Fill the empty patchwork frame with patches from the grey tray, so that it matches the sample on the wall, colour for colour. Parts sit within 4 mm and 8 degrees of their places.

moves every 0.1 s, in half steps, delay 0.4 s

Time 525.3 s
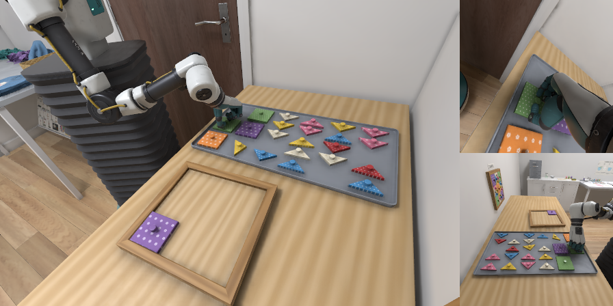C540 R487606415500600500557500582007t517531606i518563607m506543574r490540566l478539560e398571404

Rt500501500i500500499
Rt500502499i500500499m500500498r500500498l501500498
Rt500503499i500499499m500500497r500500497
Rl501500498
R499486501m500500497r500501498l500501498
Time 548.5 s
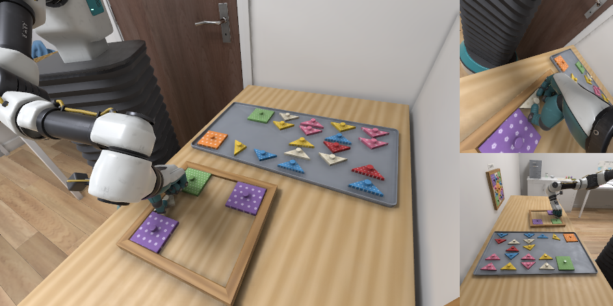C540 R452603332500600500506500600010t518529606i518565607m506544574r490540565l478540558e389536349

R558476583500516500500
R564486589501516499500
R566494592501518499500
R565496591500518500500
R565498593500518500500
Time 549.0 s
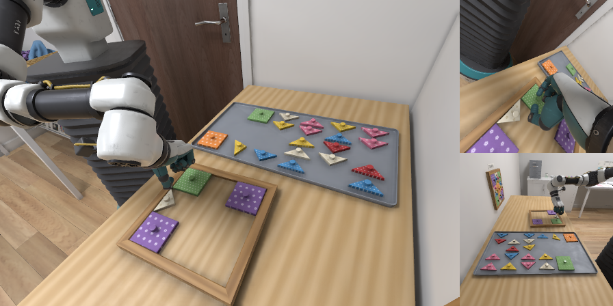C540 R458592342500600499512501599010t518529606i518565607m506543574r490540566l479539559e386531346

R562496591499516499500
R564496592499516499500
R564496592499518499500
R565498593501518499500
R562496591500518500500
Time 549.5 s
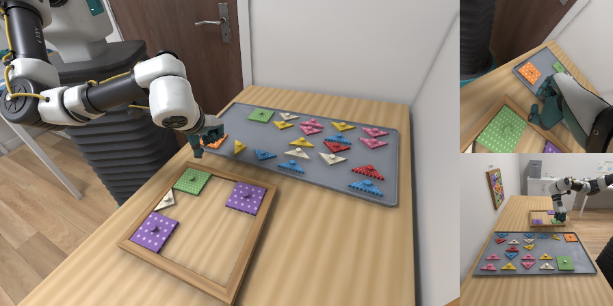C540 R475591365500600500527500596010t518529606i518565607m506543574r490540566l479539559e394544356

R564496592500518500500
R562496591499516499500
R564498592499516499500
R562496591499518499500
R562500591499518499500
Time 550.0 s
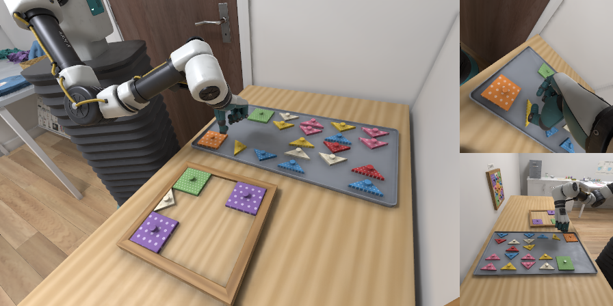C540 R492591388499600500542500591010t518529606i518565607m506543574r490540566l479539559e407557377

R561504589499516499500
R557516582500514500500
R548526571501512499500
R531534548
R517536528
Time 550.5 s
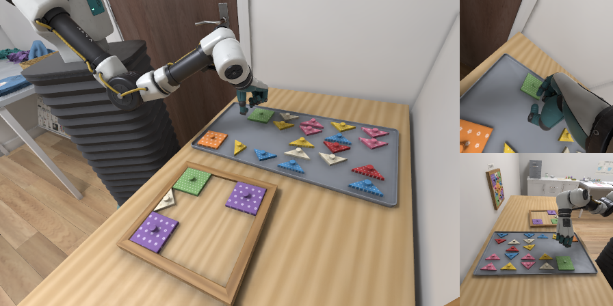C540 R508592410500600500555501584010t518529606i518565607m506543574r490540566l479539559e421560401

R507528513499502499500
hold
R500500503499500499500
hold
hold
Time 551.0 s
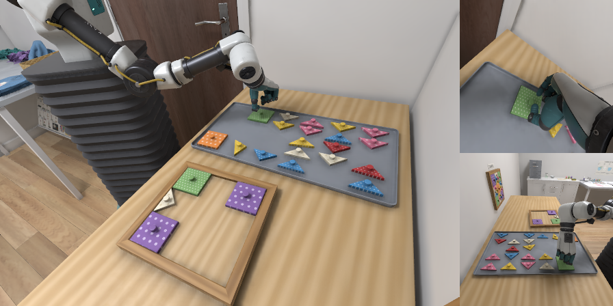C540 R517600423499600500560500580010t518529606i518565607m506543574r490540566l479539559e428557415

R499508501
R497522500
R496526501
R497520503
R497510503
hold
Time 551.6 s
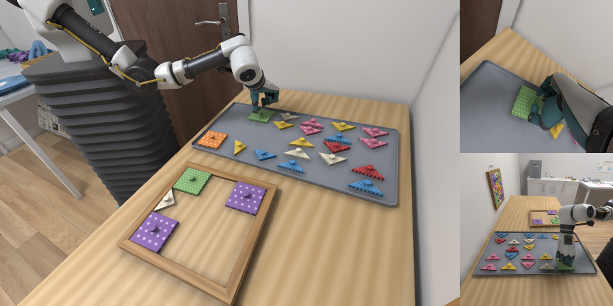C540 R518601423500600500560500580010t518529606i518565607m506543574r490540566l479539559e428557416

hold
Rt500505500i501496500
hold
Ri500495500
Ri500496500
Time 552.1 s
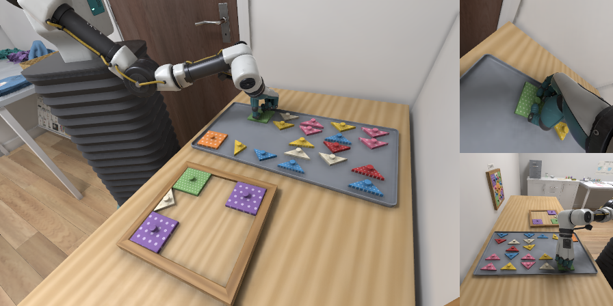C540 R518606424500600500560500580010t518529606i518565607m506543574r490540566l479539559e428557416

Rt500497500i499500500
Rt500499499i500499499m500500499r500500499l500500499
R499494501m500500497r500500498l500500498
R499476501t500502499i500498499r500500497l500500498
R499456499t500501500m500500497l500500498
R494440486500504500500
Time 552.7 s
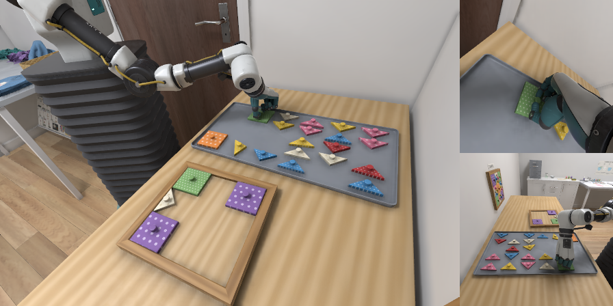C540 R518606424500600500560500580004t518533606i518560608m506543574r490540566l479539559e428557416

R489436466500510500500t500501500i500498500r499501499
R479444436500520500500
R472458409500530500500
R467476394500538500500t500502499i500498499
R467488388500540500500
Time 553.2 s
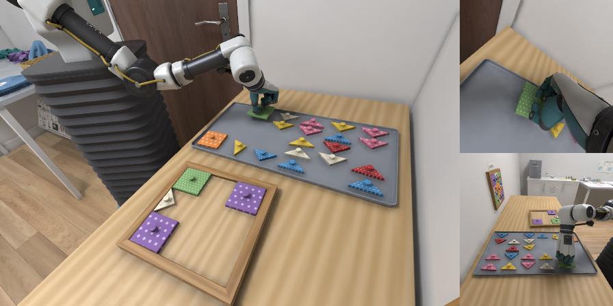C540 R517600422500600500561500579004t518533606i518560607m506543570r491540563l479539556e427557415

R467496391500540500500
R469496390500538500500
R467496388500540500500
R466496387500540500500
R466498390500540500500
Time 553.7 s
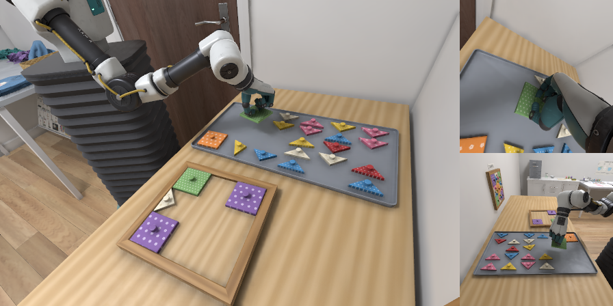C540 R511591400500600500579500561003t518533606i518559608m506543570r490541562l478539556e418561399

R466496390500540500500
R467496391500538500500
R467496391497538500500
R466496390497540500500
R466496390500540500500
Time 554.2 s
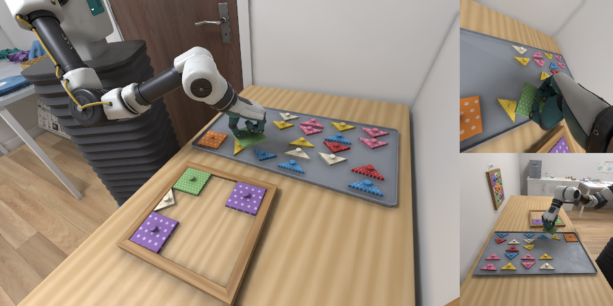C540 R503591371500600500595500530003t518534606i518559608m506543570r490541562l478539556e404559379

R467496388500540500500
R469496390500540500500
R466498390497540500500
R466496390497538500500
R466500393497538500500
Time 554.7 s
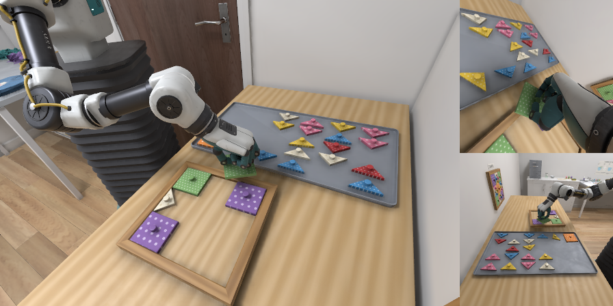C540 R495591343500600500600500495003t518534606i518559608m506543570r490541562l478539556e393551362

R469504393500538500500
R470516402500532500500
R475528421500524500500
R482536451497514500500
R492534475
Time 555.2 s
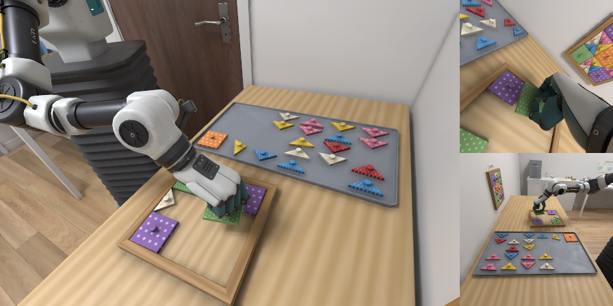C540 R487591314500600500593500462003t518534606i518559608m506543570r490541562l478539556e390542354

R496520493
R499504501
hold
hold
hold
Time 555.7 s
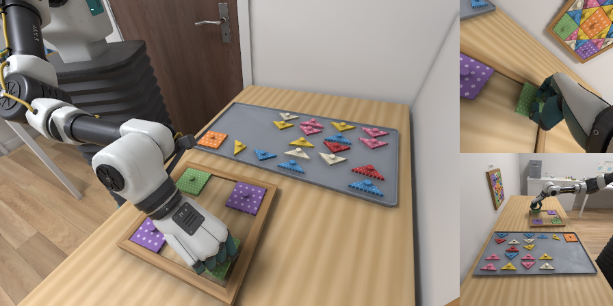C540 R482599296500600500584501446003t518534606i518559608m506543570r490541562l478539556e395542355

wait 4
R499498507500498500500
R497502508500496500500
R499508507
R499510504t500501500i500497499
R499510501
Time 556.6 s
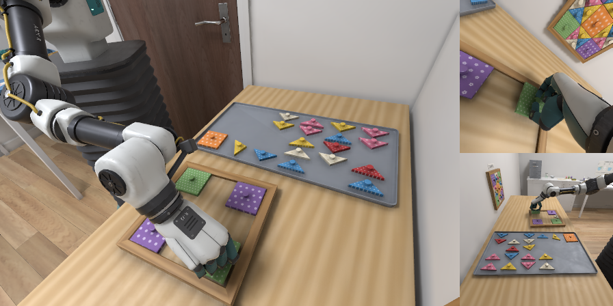C540 R482600296500600500584500446003t518534606i518559608m506543570r490541562l478539556e396542355

R499504499
R500502497
hold
R499498501
R499496501
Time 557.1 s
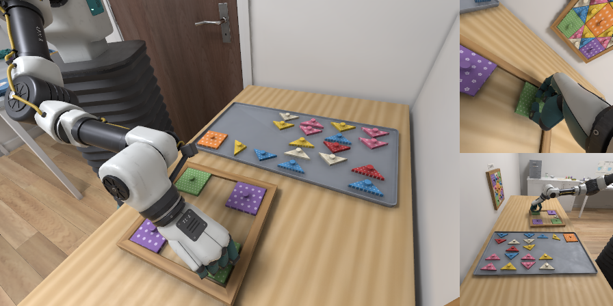C540 R482603297499600500585500447003t517533606i518559608m506543570r490541562l478539556e396543356

hold
hold
hold
Rt500501500i500499500
Rt501500500i500499500
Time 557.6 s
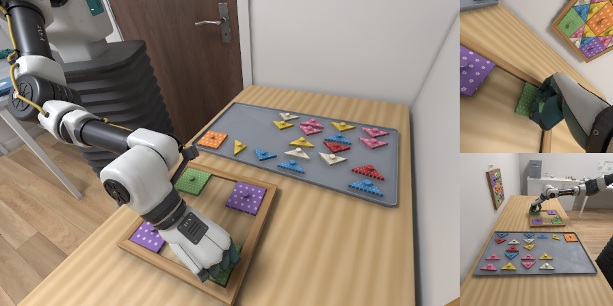C540 R482604296499600500585500447003t517533606i518559608m506543570r490541562l478539556e398543357

Rt500498500i500502500
Rt500495501i500504499
Rt499495500i499505500
Rt500498500i499504500m500500501r500500501l500500501
Rm500500503r500500502l500500502
Rm500500503
Rm500500503r500500502
Rl501500501
R497484503
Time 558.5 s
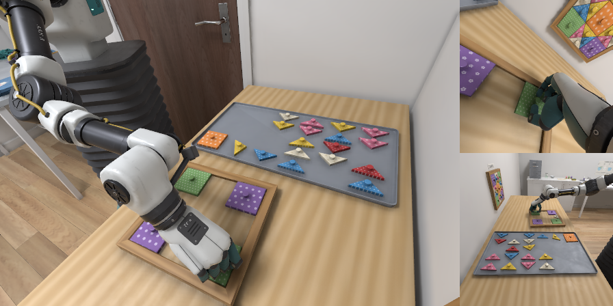C540 R482604296499600500585500447011t517528607i518564608m506543570r490541562l478539556e398543357

R497466503r500499501l501500501
R494450503500502500500l500500501
R490444504500506500500
R482448507500512500500
R469460511500522500500
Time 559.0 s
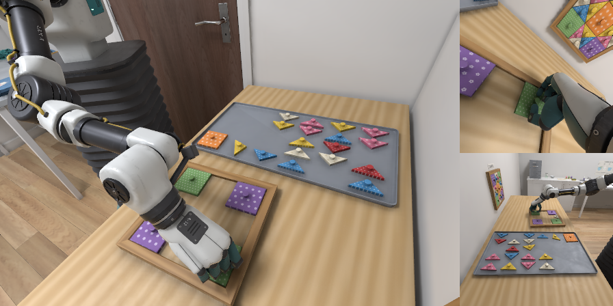C540 R482602296499600500585500447010t518529607i517565608m506543574r490541565l479539559e398543357

R463476514500526500500
R465488513500524500500
R473494510500516500500
hold
R497496503500502500500
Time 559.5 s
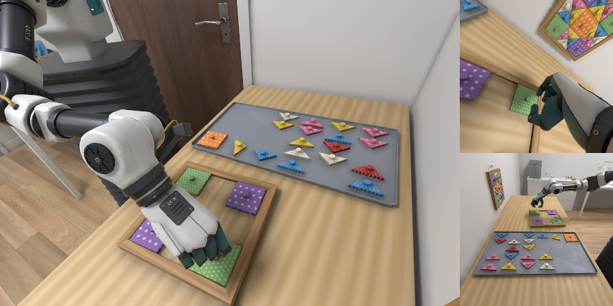C540 R478592297500600500579500438010t518529607i517565608m506543574r490540566l478539560e388538351

hold
hold
B500500501
B502499507
B505498517
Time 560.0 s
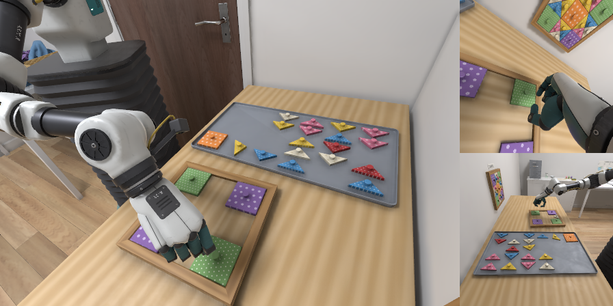C540 R474591299500600500572500431010t518529607i517565608m506543574r490540566l478539560e381535348

B508496530
B511495542
B515493553
B518492562
B519492570
